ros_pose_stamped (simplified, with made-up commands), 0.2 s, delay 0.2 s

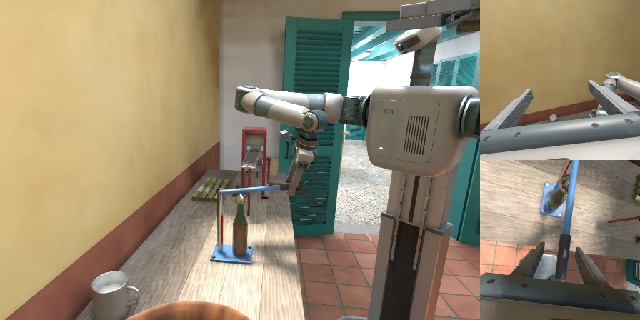R 406 -250 311, 0 -33 -95, -66 -71 24, 70. L 454 84 811, 60 -80 -8, -80 -60 1, 128. Camera 1174 420 640, -60 -76 -23, -79 62 2
right_pose: {position: {x: 0.4065, y: -0.2502, z: 0.3109}, orientation: {x: 0.922, y: -0.350, z: 0.059, w: 0.155}}
right_gripper: {position: 0.0703}
left_pose: {position: {x: 0.4540, y: 0.0844, z: 0.8109}, orientation: {x: 0.658, y: -0.327, z: 0.605, w: 0.307}}
left_gripper: {position: 0.1280}

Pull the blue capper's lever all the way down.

right_pose: {position: {x: 0.4058, y: -0.2378, z: 0.3539}, orientation: {x: 0.922, y: -0.350, z: 0.058, w: 0.156}}
left_pose: {position: {x: 0.4534, y: 0.0843, z: 0.8112}, orientation: {x: 0.658, y: -0.327, z: 0.604, w: 0.307}}
